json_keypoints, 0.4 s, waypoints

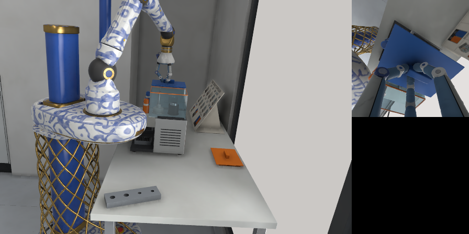R 105 444 1054, 1 1 -100, 87 49 2, 14, tips 0 -12 145, 13 8 146, -15 9 146. Base. Camera 815 -859 1349, -41 85 -32, 89 46 9
{"arm": {"points": [103.3, 443.1, 1174.5, 90.0, 435.7, 1054.2, 120.0, 452.4, 1054.8], "thumb": [0.0, -12.4, 145.4], "index": [13.2, 8.4, 146.1], "middle": [-14.8, 9.1, 146.0]}, "base": [0.0, 0.0, 0.000]}

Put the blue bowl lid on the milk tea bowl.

{"arm": {"points": [103.4, 443.3, 1174.0, 86.4, 433.8, 1053.7, 124.1, 454.7, 1054.4], "thumb": [0.0, -18.8, 145.9], "index": [17.7, 11.0, 146.5], "middle": [-19.3, 11.8, 146.4]}, "base": [-0.1, -0.1, 0.000]}
